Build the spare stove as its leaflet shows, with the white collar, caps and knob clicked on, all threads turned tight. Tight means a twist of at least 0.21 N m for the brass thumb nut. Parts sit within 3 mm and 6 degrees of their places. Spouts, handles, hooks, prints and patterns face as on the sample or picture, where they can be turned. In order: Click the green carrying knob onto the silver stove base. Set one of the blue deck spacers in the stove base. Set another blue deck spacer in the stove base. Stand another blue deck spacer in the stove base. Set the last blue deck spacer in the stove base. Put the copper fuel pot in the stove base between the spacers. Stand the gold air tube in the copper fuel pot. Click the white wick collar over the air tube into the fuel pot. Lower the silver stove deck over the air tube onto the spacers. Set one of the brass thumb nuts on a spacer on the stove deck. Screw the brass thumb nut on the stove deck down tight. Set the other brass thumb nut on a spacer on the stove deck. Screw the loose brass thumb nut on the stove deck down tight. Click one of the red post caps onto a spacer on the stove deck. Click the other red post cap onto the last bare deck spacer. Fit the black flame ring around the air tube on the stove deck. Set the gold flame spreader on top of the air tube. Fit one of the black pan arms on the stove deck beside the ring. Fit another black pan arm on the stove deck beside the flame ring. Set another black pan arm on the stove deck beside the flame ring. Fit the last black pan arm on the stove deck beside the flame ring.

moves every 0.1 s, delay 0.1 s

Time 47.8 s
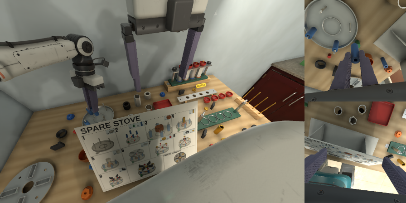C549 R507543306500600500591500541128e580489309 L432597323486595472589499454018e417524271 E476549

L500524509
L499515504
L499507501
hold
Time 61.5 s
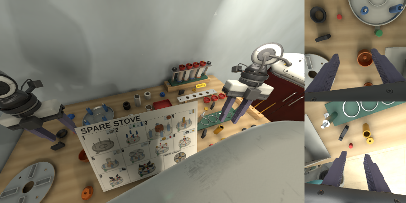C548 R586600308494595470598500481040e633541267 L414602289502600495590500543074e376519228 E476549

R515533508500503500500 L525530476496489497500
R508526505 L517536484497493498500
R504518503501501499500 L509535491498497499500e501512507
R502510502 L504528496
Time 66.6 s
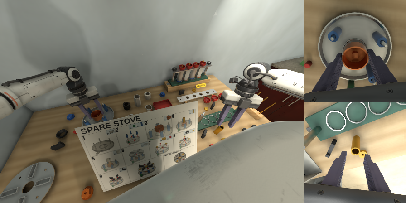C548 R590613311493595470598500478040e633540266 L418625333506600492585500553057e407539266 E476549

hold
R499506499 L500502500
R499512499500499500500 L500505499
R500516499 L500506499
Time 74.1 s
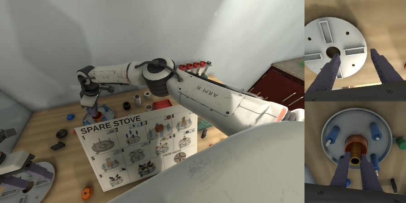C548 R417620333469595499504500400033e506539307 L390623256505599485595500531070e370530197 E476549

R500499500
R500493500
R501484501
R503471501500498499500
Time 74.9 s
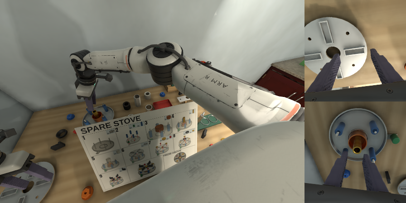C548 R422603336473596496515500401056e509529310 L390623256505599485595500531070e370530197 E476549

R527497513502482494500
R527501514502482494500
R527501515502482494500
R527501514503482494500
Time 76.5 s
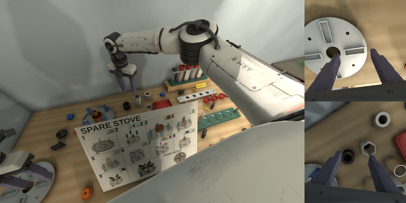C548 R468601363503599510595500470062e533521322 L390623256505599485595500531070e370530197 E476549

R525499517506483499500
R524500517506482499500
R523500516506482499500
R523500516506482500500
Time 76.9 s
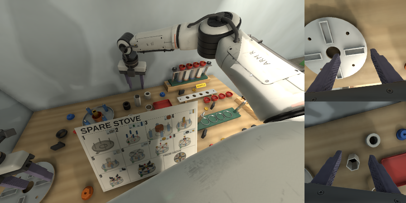C548 R479601371500598520600500498062e546519325 L390623255505599485595500531070e370530197 E476549

R523503516506483500500
R522515515505484501500
R519527513504486501500
R512534509503491501500e512514502
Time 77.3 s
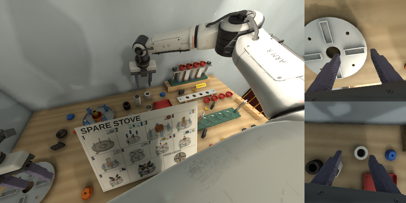C548 R489606378493596528597500523062e559522326 L390623256505599485595500531070e370530197 E476549

R505533505502495500500e502512501
R502525501
R501515500
R500506500
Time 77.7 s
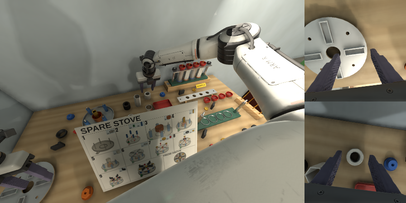C548 R491618379491595529595500530062e559526327 L390623255505599485595500531070e370530197 E476549

hold
hold
R500500500
R500501500
R500504500
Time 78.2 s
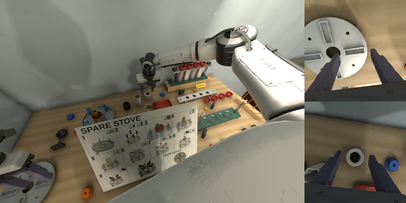C548 R491619379491595529595500530062e559526327 L390623256505599485595500531070e370530197 E476549

R500507500
R501511500500500501500
R501514500
R500512500
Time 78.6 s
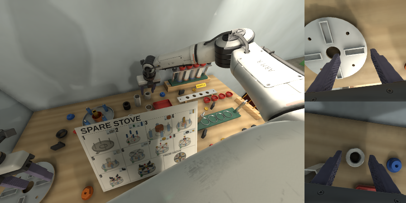C548 R492624379490595529595501530062e559529327 L390623256505599485595500531070e370530197 E476549

R499507500
R500503500
hold
hold
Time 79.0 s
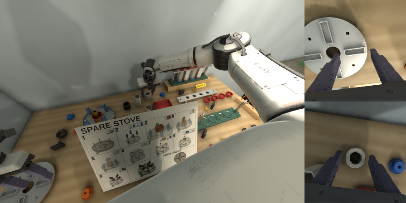C548 R491626379490595529595501530062e558530327 L390623256505599485595500531070e370530197 E476549

hold
R500499500500500500460
R500499500500500500460
R500500500500500500460
R500500500500500500460
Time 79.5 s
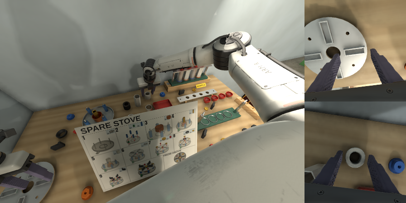C548 R491626379490595529595501530044e558530327 L390623256505599485595500531070e370530197 E476549

R500500500500500500490
R500500500500500500490
R500499500500500500490
R500494500
R500486500
R500472500
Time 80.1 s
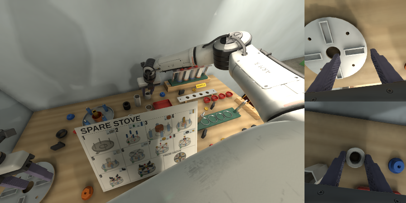C548 R492624379490595529595501530044e559528327 L390623255505599485595500531070e370530197 E476549

R499460500
R497452498
R492450494500498499500
R481456488500496499500
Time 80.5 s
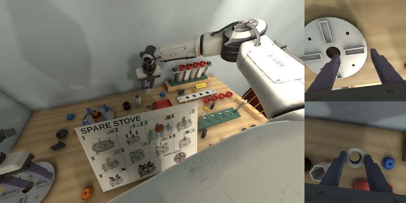C548 R490605379490595530595501530044e561519325 L390623255505599485595500531070e370530197 E476549

R468466481500494500500e483480496
R460481476500492500500
R455492473500491500500
R453498472500490500500
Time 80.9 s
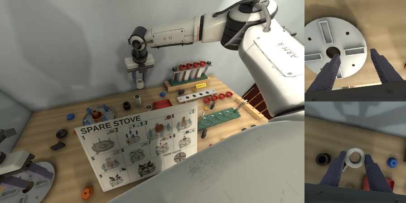C548 R476593370488595528592500540044e551514324 L390623256505599485595500531070e370530197 E476549

R453500471500490500500
R453501471500491501500
R453500471500491501500
R453500471500490500500
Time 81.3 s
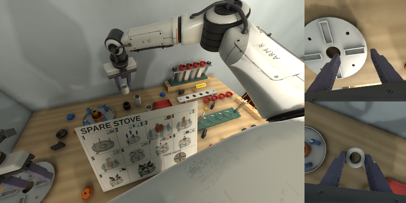C548 R455593357484595526585500553044e536515322 L390623256504599485595500531070e370530197 E476549

R453500471500490500500
R453500471500490501500
R454501472500491501500
R457506473500491500500
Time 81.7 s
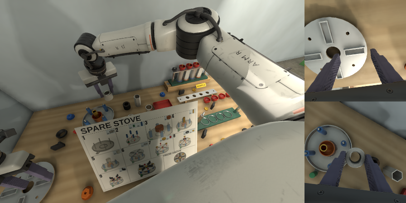C548 R434593344480595523576500565044e519519315 L390623256504599485595500531070e370530197 E476549

R460512476501492500500
R470520482501494501500
R482524489500496501500
R492520496
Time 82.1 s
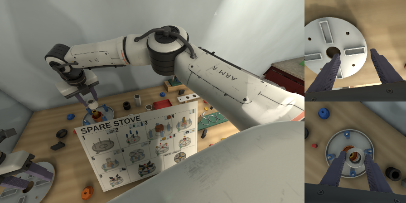C548 R419600334478595521568500573044e507526308 L390623256504599485595500531070e370530197 E476549

R497513499
R500506499
R500502499
hold
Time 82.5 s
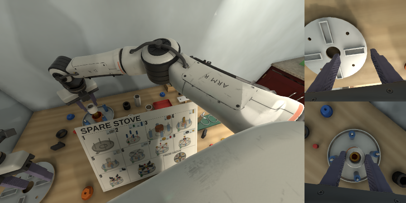C548 R418605333477595521568500574044e506528307 L390623256505599485595500531070e370530197 E476549

hold
R500502501
R500505502501500500500
R500508502
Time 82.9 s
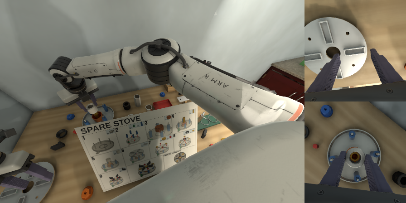C548 R417605334477595521568500573044e506529307 L390623256505599485595500531070e370530197 E476549

R500510500
R500517500
R500525501
R500530501
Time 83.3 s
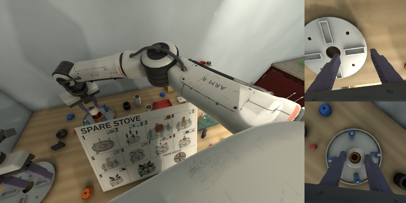C548 R417610334477595522568500574044e505532307 L390623256504599485595500531070e369530197 E476549

R501531500
R501527500
R501522501 L499501501
R500519500 L499506501
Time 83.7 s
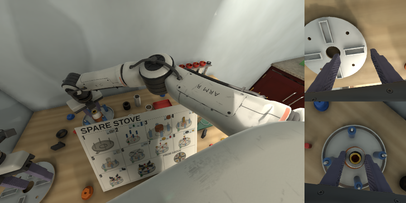C548 R417620334477595522568500574044e504538306 L390623256504599485595500531070e369530197 E476549

R501518500 L499512501
R501516500 L498514500
R501518500 L498513500
R501518500 L499508501
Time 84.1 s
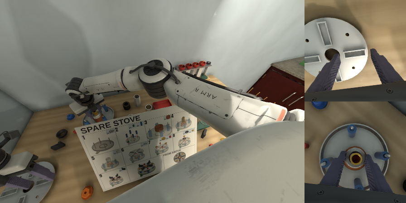C548 R417623334476595522568500574044e503539306 L389627256504599485595500531070e369532199 E476549

hold
L499501502
hold
hold
hold
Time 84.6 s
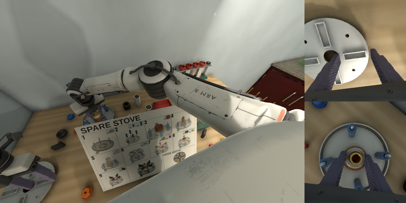C548 R417623335476595522568500574044e503539306 L389628256504599485595500531070e369532200 E476549

L498501502
L497502503
L498502503
hold
hold
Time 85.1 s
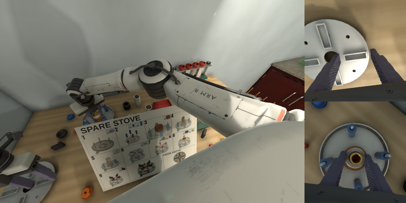C548 R417623335476595522568500574044e503539306 L389629256504599485595500531070e369532200 E476549

R500509500
R500503500
R500499500
R501497500e499494500
R500496500
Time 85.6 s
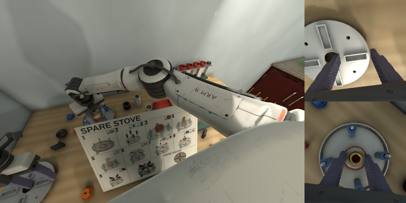C549 R417623334477595521568500573044e504538305 L389629256505599485595500531070e370532199 E476549

R500497500
hold
hold
hold
R500502500
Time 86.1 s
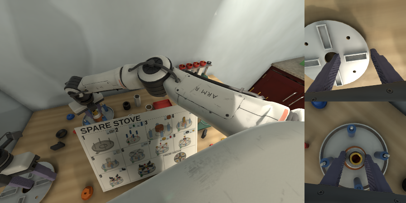C548 R417622334477595521568500574044e504537305 L389628256505599485595500531070e370532199 E476549

R500504500500500500511 L500500500500500499460
L500500500500500499460
L500501500500500500460
L500501500500500501460
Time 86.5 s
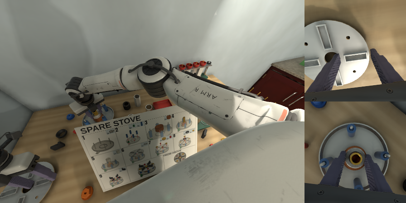C548 R417623334477595521568500573054e503538305 L389628256506599485595499531053e370532199 E476549

L499501500500500500490
L500501500500500500490
R500500500 L500500500500500500490
R500494500 L500494500
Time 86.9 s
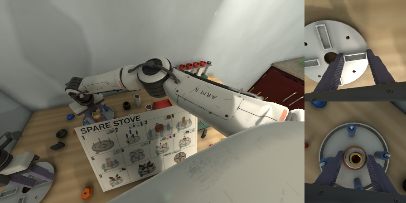C548 R417623334477595521568500574055e503538305 L389628256505599485595500531053e370532199 E476549

R500485500 L500485500
R503471501500501500500 L500471501e501490495
R508461503500502500482 L501458502
R521459508500504500500 L503451507
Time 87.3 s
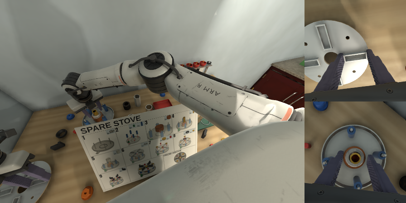C548 R418613334477595522569500573055e506530308 L390619256506599486595499531053e370529196 E476549

R534465513499506500500 L508452515
R544479518499508500500 L515463529
R551492521499509500500 L520476541
R553499522500509500500 L523489547e508484554
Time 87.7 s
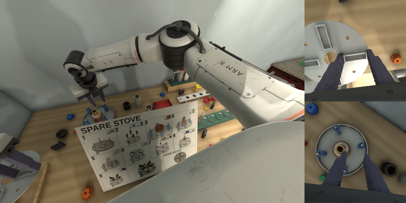C548 R434601341479595524575500566037e524519318 L394601266506599485595499531053e371523207 E476549

R553500521500510499500 L525496549
R554501521499510499500 L524499549
R553501521499510499500 L524500549501501501500
R553501521500510499500e541493506 L525500549
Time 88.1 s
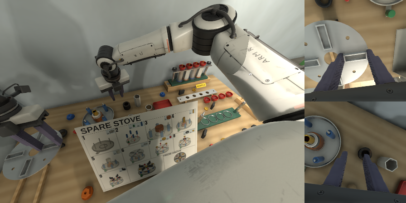C548 R458601350483595526584500554037e543515324 L405600287506599484595499530053e377520231 E476549

R553500520500509500500e541492503 L525499549
R553500520499509500500 L524499549
R553500521499510499500 L524499549
R553500521500510499500 L524500549e538504542
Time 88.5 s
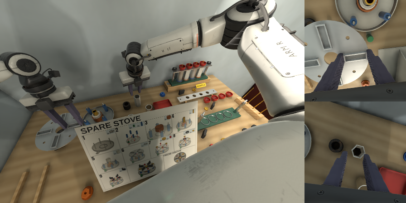C548 R481601359487595528591501541037e562513324 L416600309505599485596499530053e390521252 E476549

R552500520500509499500 L523501548e544506542
R552500520500510500500 L522503547e548510538
R553500521500510500500 L520509544
R553500521500509499500 L515516533
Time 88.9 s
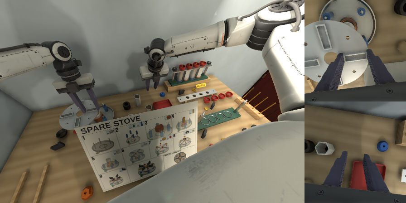C548 R505601368491595530596501527037e579514321 L427601330506599484596499530053e412527269 E476549

R552500521500509499500 L509522522
R552500520500510500500e528503489 L502519512
R553500520500510500500e529508488 L500512504
R553500520500510499500e526512489 L499505501
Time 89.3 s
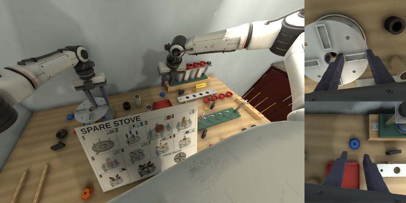C549 R528601378495595531599501512037e593517316 L431609338506599485595499530053e423534274 E476549

R553500520500510499500e523511489
R552500520500510500500e519509490
R552500520500510500500e516506490
R552500520500509499500e513505491
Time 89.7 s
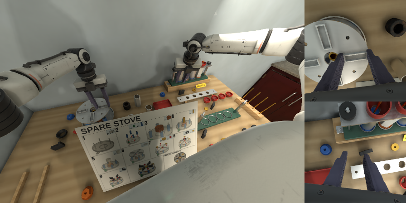C548 R551601387500595530600501497037e602521312 L431611339505599485595499530053e423534274 E476549

R552501521501509499500e510504493
R550509519501509500500
R544518517500508500500
R533529513500506499500
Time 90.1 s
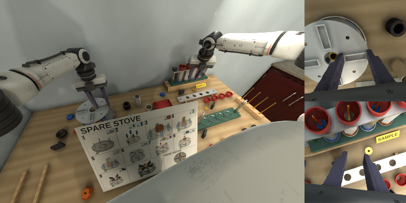C548 R574604395504595530599501484037e605524310 L431610339505599485595499530053e423534274 E476549

R520538509501504499500
R510540504
R504535501500501500500
R500524500
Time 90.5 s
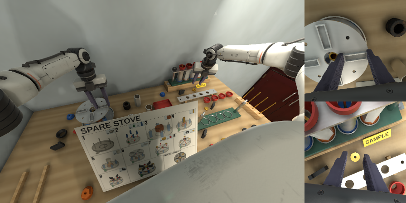C549 R582620398506595530598500479037e602530312 L431610339505599485595499530053e423534274 E476549

R499514500
R500507500
hold
hold
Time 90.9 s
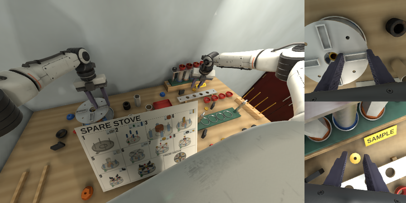C548 R582626399506595530598500478037e601532313 L431610339505599485595499530053e423534274 E476549

hold
hold
L500499499
L501499498
L501498498
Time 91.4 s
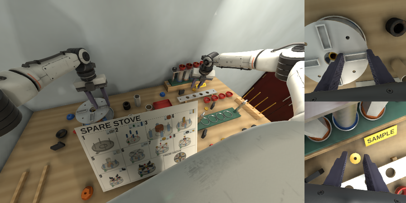C548 R582625399506595530598500478037e601532313 L431610338505599485595499530053e422534274 E476549

hold
hold
hold
L500502500499500501500
L500505499
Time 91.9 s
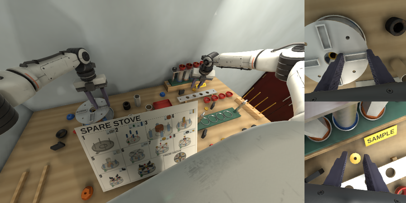C548 R582625399506595530598500478037e601532313 L431610338505599485595499530053e423534274 E476549

R501504499 L501507499
R501508498 L499507500500500501500
R501512499 L500508500
R500514500501500500500 L500508500
